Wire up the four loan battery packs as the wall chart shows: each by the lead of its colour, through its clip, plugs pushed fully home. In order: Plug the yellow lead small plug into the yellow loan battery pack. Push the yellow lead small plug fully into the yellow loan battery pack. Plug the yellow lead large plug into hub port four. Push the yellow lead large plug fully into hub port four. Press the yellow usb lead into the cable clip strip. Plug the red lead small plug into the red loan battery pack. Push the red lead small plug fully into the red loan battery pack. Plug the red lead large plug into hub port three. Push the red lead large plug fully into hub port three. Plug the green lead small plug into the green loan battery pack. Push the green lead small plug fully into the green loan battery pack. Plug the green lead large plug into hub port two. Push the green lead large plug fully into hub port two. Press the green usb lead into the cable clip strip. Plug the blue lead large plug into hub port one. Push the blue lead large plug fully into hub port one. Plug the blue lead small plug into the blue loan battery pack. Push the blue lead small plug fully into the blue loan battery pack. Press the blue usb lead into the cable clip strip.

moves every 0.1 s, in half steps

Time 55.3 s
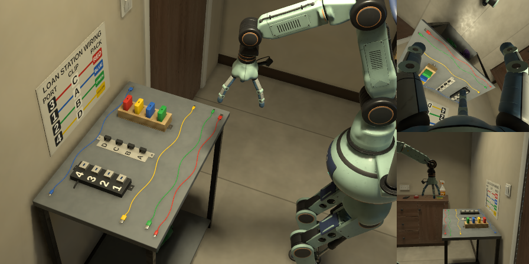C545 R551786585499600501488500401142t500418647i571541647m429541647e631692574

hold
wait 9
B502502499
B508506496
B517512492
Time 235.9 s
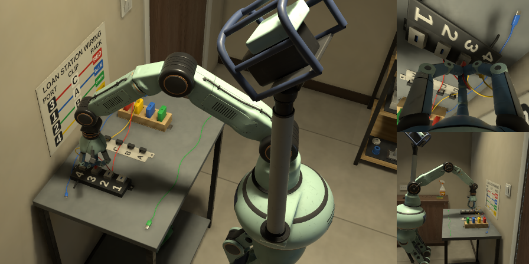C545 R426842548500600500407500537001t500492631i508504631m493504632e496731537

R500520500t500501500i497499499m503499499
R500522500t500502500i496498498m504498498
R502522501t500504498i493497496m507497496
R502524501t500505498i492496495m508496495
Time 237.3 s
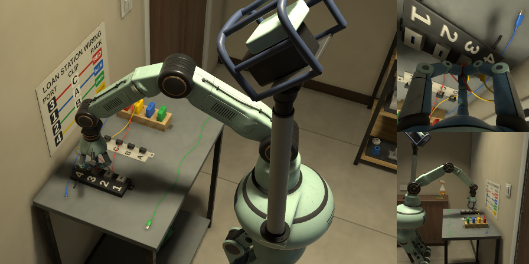C545 R426845548500600500407500537008t500487631i510505630m490505630e496732537

Rt500488503i511507503m488507503
Rt500494501i510507503m489506503
R498502499t500498500i509506504m496502501
Ri503502501m501500500
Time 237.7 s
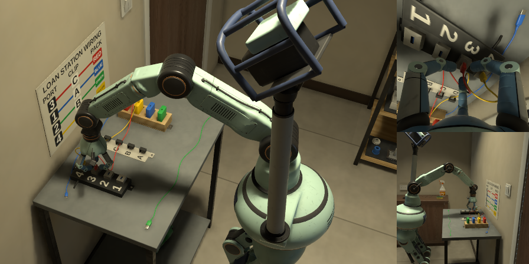C545 R426845548500600500407500537030t500478633i521512633m480511633e495732537

R510492497t500501500i499499500m502499500
R527478490
R542456490
R555438494i499499500
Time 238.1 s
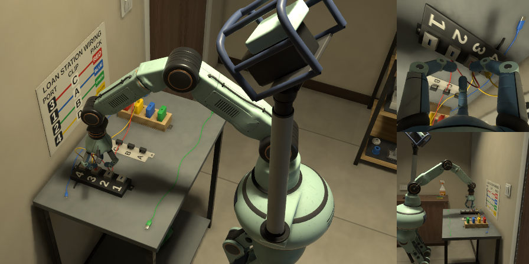C545 R433838547500600500407500537027t500479633i519511633m482511633e499726536

R555432501i499499500
R545442505
R527462508
R511484504
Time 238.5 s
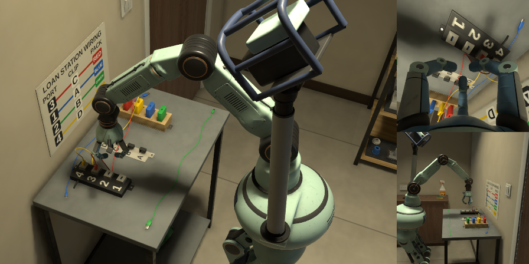C545 R441828547499600500407499537026t500479633i518510633m482511633e509714536

hold
hold
R517496519t500505500i495498500m504497500
R538490541t500503498i496498498m504498498
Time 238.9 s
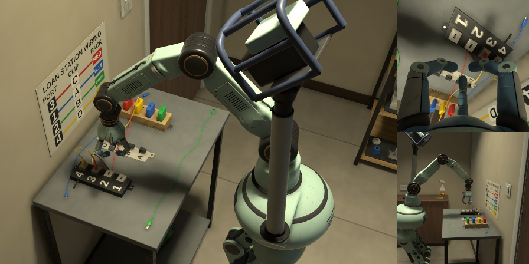C545 R444827550500600500407500537022t500482633i516510633m483509633e510713537

R558486559t500504500i496498500m504498500
R570484572t500503498i496497497m505498497
R574480578t500501501i499499501m501499501
R577480581t500502498i496497497m504497497
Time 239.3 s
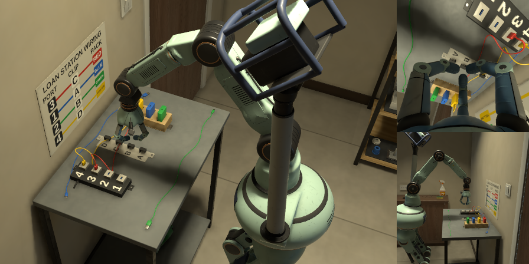C545 R459823566500600500407500537014t500484632i513507632m487508632e520706542

R576480578t500499501i501501501m499500501
R578480579i501501501
R576482578t500499501
R575482580
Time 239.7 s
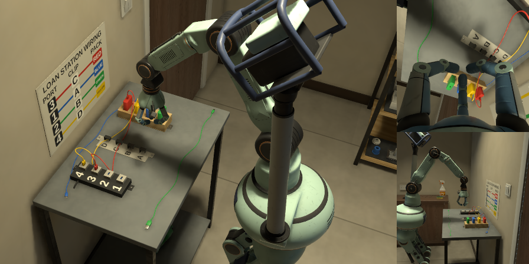C545 R474820581500600500407500537015t500484632i513508632m487507632e530701547

R577482581
R575486576500500500500
R554492556
R535498538501502498500
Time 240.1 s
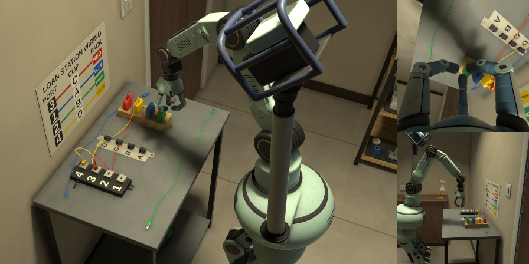C545 R489817596499600499407499537016t500484632i514508632m487507632e537698551

R534502536503506497500
R545508546503510497500
R561514562505516498500
R571520574507524498500
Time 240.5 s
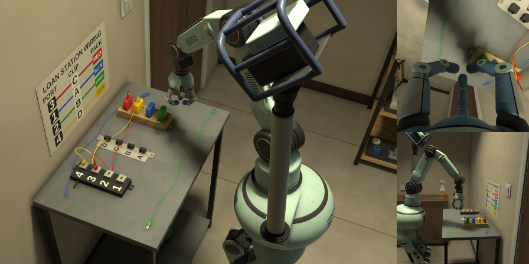C545 R501819609501600502411500547016t500484632i514508632m487507632e540699555

R575522576510528497500
R575522576510528497500
R576522578510528497500
R576524578509528499500
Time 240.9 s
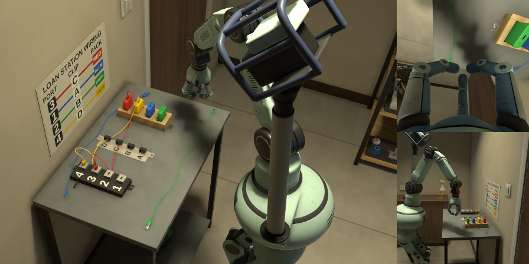C545 R518824625503600508423497564016t500484632i514508632m487508632e543701564

R574528578509528499500
R573536575509528499500
R559552559509522499500
R544568543509516499500
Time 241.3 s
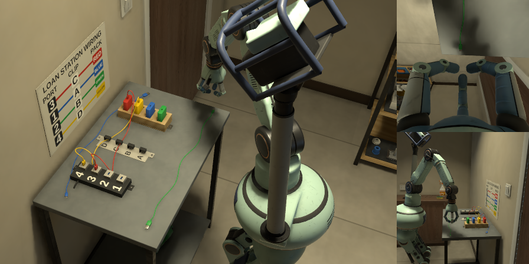C545 R531831639505599511435494576016t500484632i514508632m487508632e546707575

R523572525505510498500
R507566509503504499500
R502554501
R501540498
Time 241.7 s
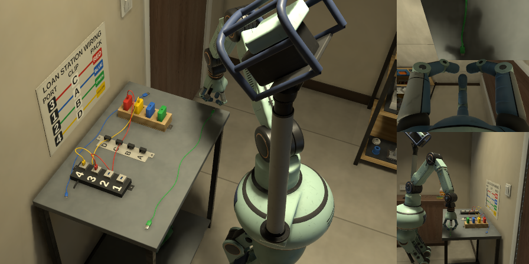C545 R535846642506599513438493578016t500484632i514508632m487508632e544715583

R498532499
R498526499
R500516500
R500508500
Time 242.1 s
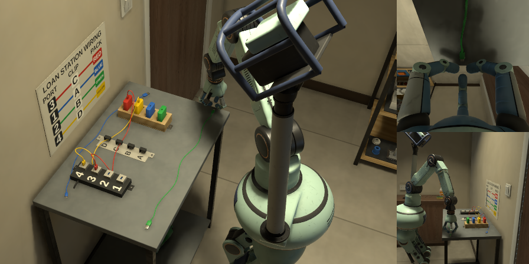C545 R534851642506599513438493578016t500484632i514508632m487508632e543718586

hold
hold
hold
R498510493
R497518486
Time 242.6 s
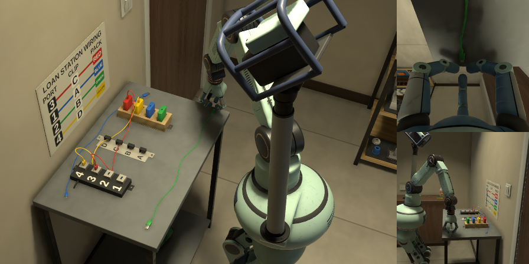C545 R534852641506599514438493578016t500484632i514508632m487508632e543718587

R495522485
R495522485
R497520490
R499518496
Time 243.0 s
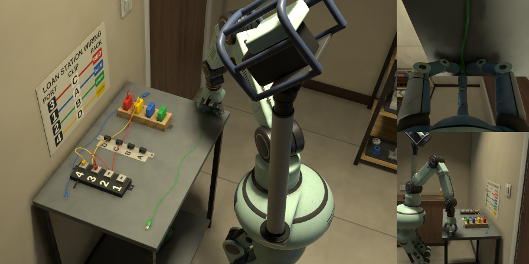C545 R533856639506599514438493578016t500484632i514508632m487508632e541721588

R500514500
R500510500
Rm500501501
R500508500
Rt500499501
Ri501500502m500501502
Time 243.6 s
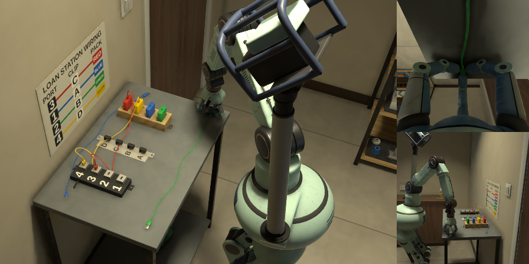C545 R533858639505599514438492578015t500484632i513508632m486507632e541721588

Rt500499502
R500506500
R500504500t500504501i497498501m503499502
Rm504498501
Rt500501500i499499500m501500500
Rt500501498i497498497m503499498
hold
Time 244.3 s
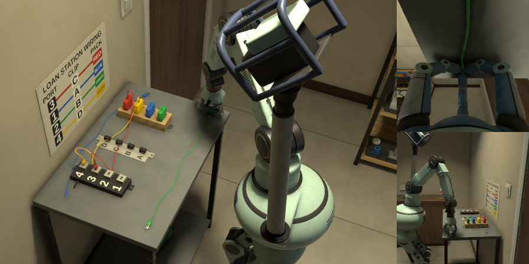C545 R533857639505599514438492578013t500486633i512507633m487507632e541721588

Rt500503498i496498497m504498498
Rt500503499i497498499
hold
hold
R500480500
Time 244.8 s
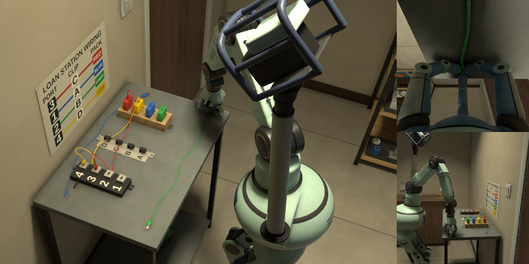C545 R533857639506599514438493578010t500486632i511507632m489506631e541721588

R499454497
R488438485497500501500
R475434470492500504500
R459434454488500504500
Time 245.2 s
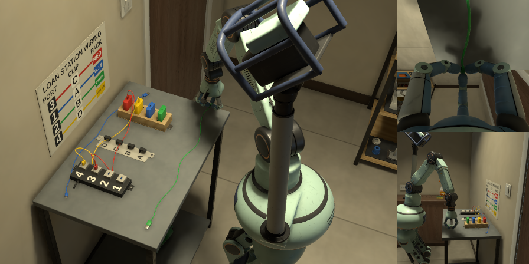C545 R529844634504599510438494579010t500487632i511507632m489506631e542713581

R451436440485500505500i497497498m501499500
R445438434483500507500
R444440431483500507500
R444442431483500507500
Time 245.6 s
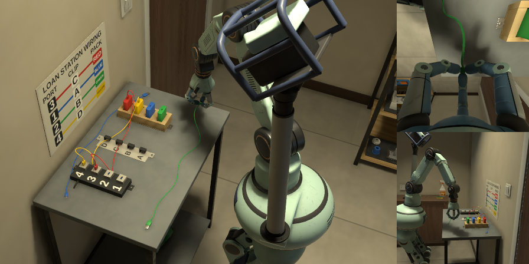C545 R518831619500600500439500579010t500486632i511507632m489506632e542705569

R441444432483500507500
R432450435483500507500
R425460443485500505500
R420476457490500505500
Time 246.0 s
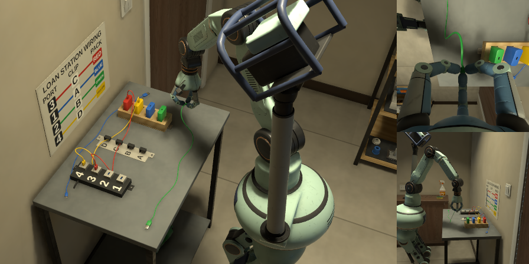C545 R505822607496599490438505579010t500486632i511507632m489506632e541700560

R421488472492500504500
R441498485
R462506495
R458520498i498497498
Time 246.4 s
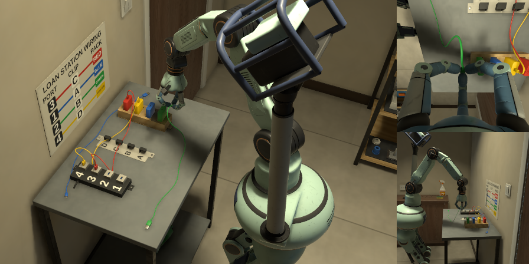C545 R491821603495599487438507578010t500486632i511507632m489506632e536703560

R445530499t500502499i499497498m500499500
R457532502500500500500
R477528505
R494528506
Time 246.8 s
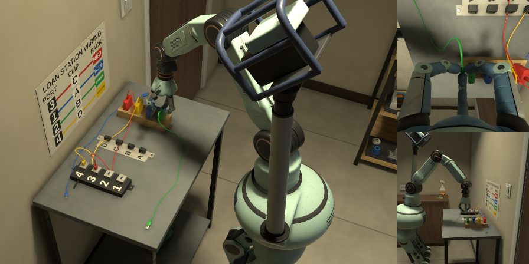C545 R483828604495599487438507578010t500486632i512507632m489506632e530708564

R497528508
R497526508
R498524506
R499516504
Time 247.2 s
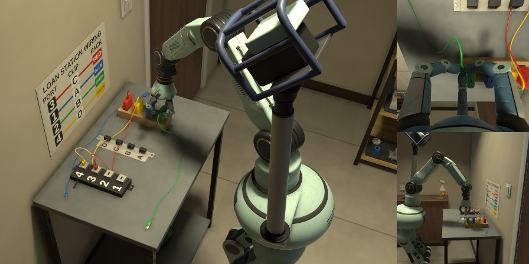C545 R482833605495599487438507578010t500486632i512506632m489506632e527711566

R499508502
hold
hold
R500500500
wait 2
R490502505
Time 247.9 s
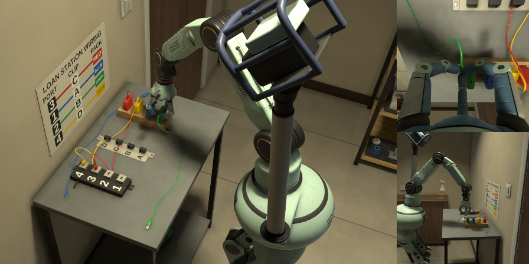C545 R482834605495599487438507578010t500486632i512506632m489506632e527712567

R480506510
R478514509
R482518508
R490516505
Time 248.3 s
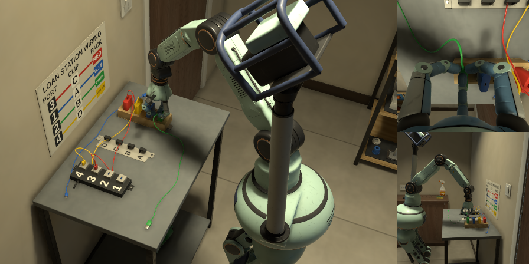C545 R478836608495599487438507578010t500486632i512506632m489506632e524716569

R497512501
R500506500
hold
hold
R504504506
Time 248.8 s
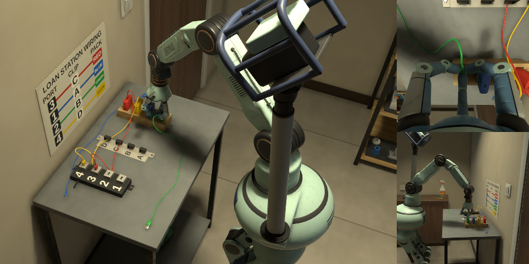C545 R478837608495599487438507578010t500486632i512506632m489505631e523717569

R508502513
R506500513502500501500i498498499m499501501
R503496510504500499500
R504494508505500498500
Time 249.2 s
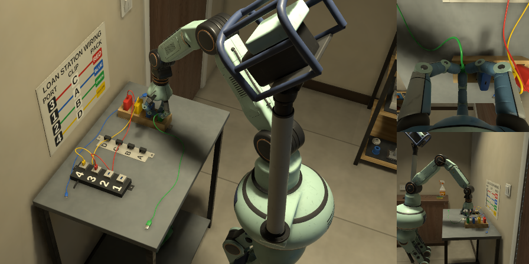C545 R478837610495599489438506579010t500486632i513506632m490505631e524716570

R504494508505500498500i497498498m500501500
R504494508508500496500
R503494510508500496500
R505496510508500496500
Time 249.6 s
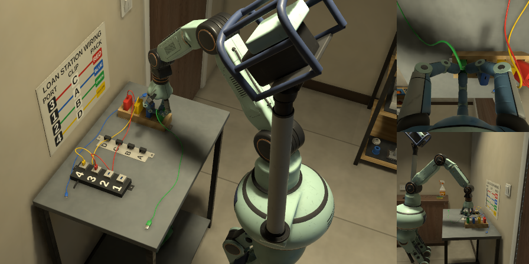C545 R479836611497600493438504579011t500486633i512506632m490506631e524715569

R504498512508500496500
R504500512508500496500
R503500510508500496500
R502500505
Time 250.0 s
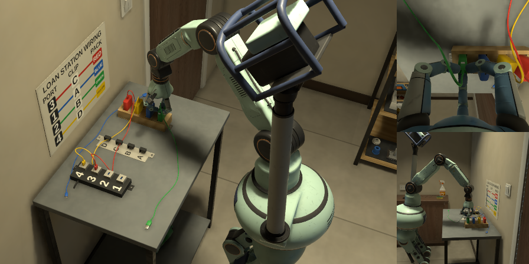C545 R480835614500600499438500579011t500486633i513507633m490506631e524715568

hold
hold
hold
hold
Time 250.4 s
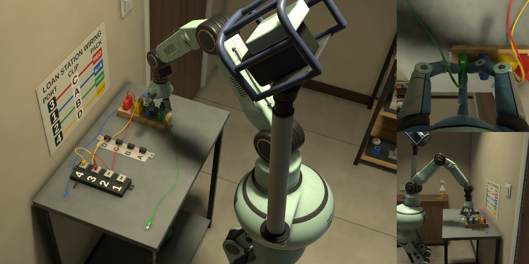C545 R480835614500600500439500579011t500486633i513507633m490506631e524715568

R502502505
R506504508
hold
Ri496498499
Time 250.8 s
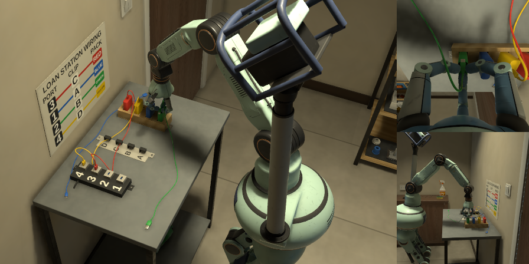C545 R481836615500600500439500579011t500486633i513507633m490506631e524715569

hold
hold
R499500502
hold
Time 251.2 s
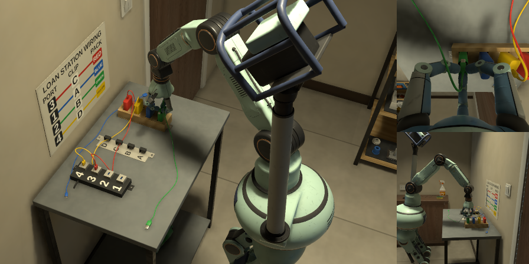C545 R481836615500600500439500579010t500486633i511507633m490506631e524715569

R500500500
hold
hold
R498496499
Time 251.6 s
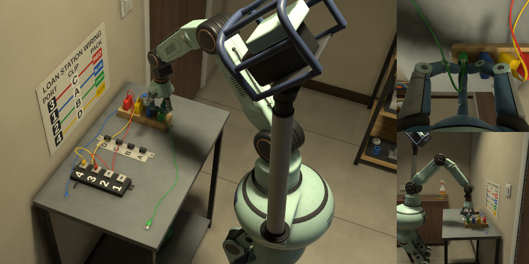C545 R481836615500600500439500579010t500486633i511508633m490506631e524715569

R499490497
R499488497
R500488500502494501500
R498488506507466498500
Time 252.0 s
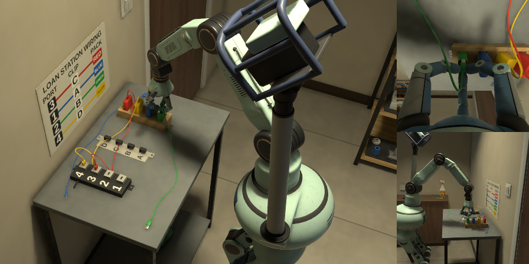C545 R481834615500600500437499578010t500486633i511508633m490506631e525714567

R495490509514432497500
R494494511517408500500
R494496511520396503500
R497496508521398507500
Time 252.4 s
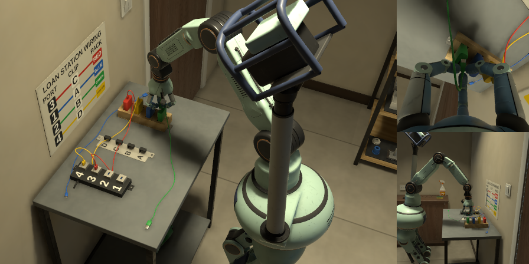C545 R479832618496599512403493525010t500486633i511508633m490506631e526711565

R499496504519398511500
R501496503515408512500
R501498503510420512500
R502498501508428513500
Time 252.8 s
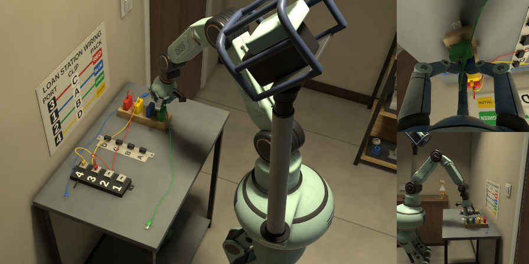C545 R479831618478596515411486457010t500486633i511508633m490506631e530708564

R503498499506434513500
R501498498505446510500
R501500498502466507500
R500500500501486503500
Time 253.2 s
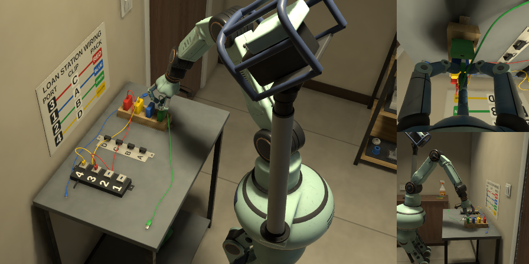C545 R479831618467594508434483427010t500486633i511508633m490506631e533708566

hold
hold
hold
R498500499
R496500501 B498500500
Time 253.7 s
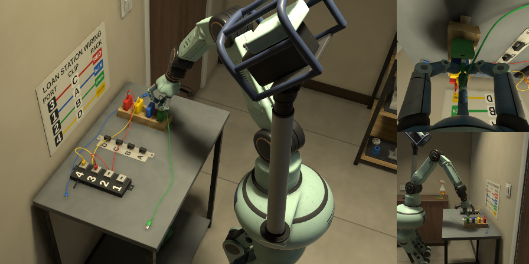C545 R479831618467594507436483425010t500486633i511508633m490506631e533708567

R492500504 B496500500
R490500505 B494500500
R487500506 B492500500
R483500507 B490500500
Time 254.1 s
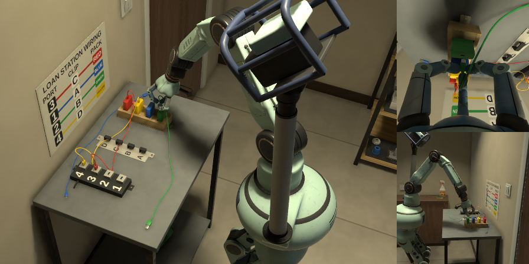C545 R479831618467594507436483425010t500486633i511508633m490506631e534709566

R480500508 B489500500
R478500509 B488500500
R473500510 B486501501
R473498511 B486501501
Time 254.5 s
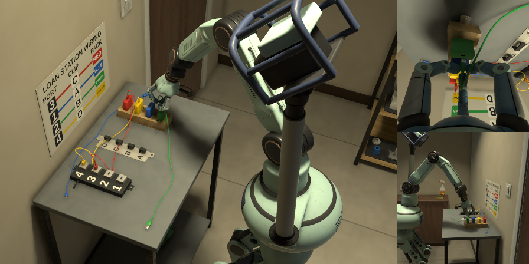C545 R478831618467594507436483425010t500486633i511508633m490506631e537711565

R473500511 B485500500
R471500511 B484500500
R470500513 B484500500
R473500511 B484500500
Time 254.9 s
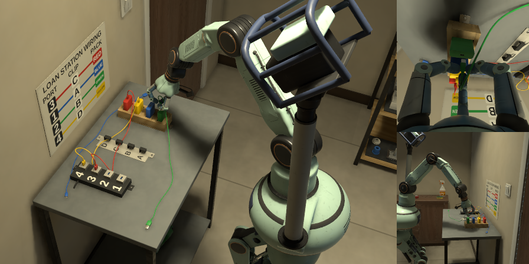C545 R478831618467594507436483425010t500486633i511508633m490506631e540714564

R471500511 B485500500
R471500511 B485500500
R473500510 B486500500
R477500511 B487501501
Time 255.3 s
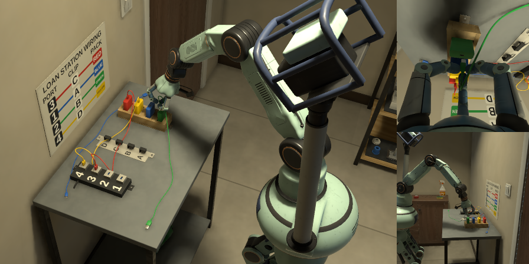C545 R478831618467594507436483425010t500486633i511508633m490506631e543718563

R480500510 B488501501
R480502508 B490500500
R483500507 B492500500
R487500506 B493500500
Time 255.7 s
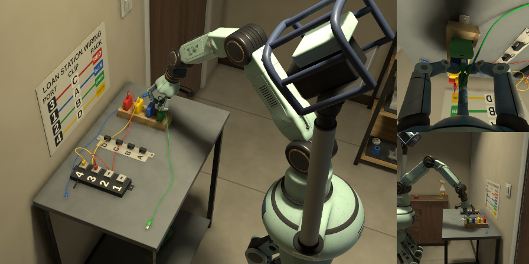C545 R478831618467594507436483425010t500486633i511508633m490506631e545720562

R490500503 B495500500
B497500500
hold
hold
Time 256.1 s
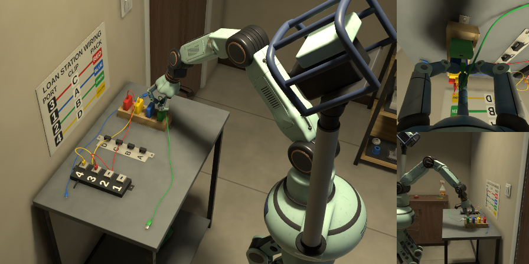C545 R478831617467594507436483425010t500486633i511508633m490506631e546721562

R500504500504500508500
R504506501505500515500
R508508501506500519500
R508508503507500517500
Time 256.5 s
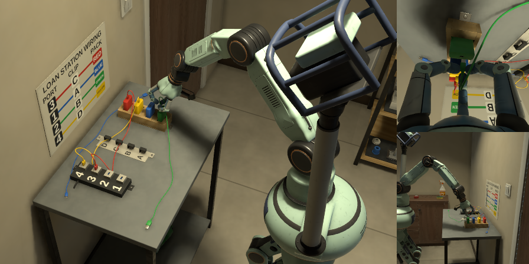C545 R479832618460591510437481425010t500486633i511508633m490506631e548719562

R505506504
R502504501501500503500
hold
R500500500
